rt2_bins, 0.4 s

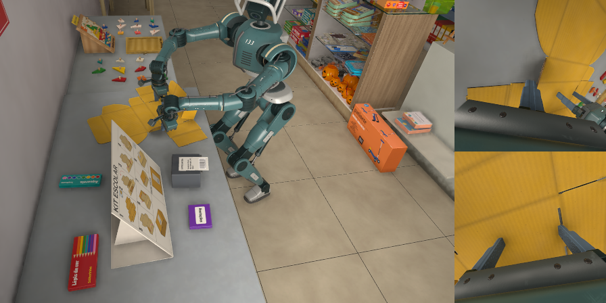R 548 -49 15, 0 0 -100, -2 -100 0, 109. L 614 187 51, 3 -47 -88, 7 -88 48, 0. Base. Camera 986 1356 972, -40 -65 -65, -88 47 7

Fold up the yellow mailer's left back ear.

0 128 128 128 128 128 128 0 130 97 137 175 130 128 254 128 128 128
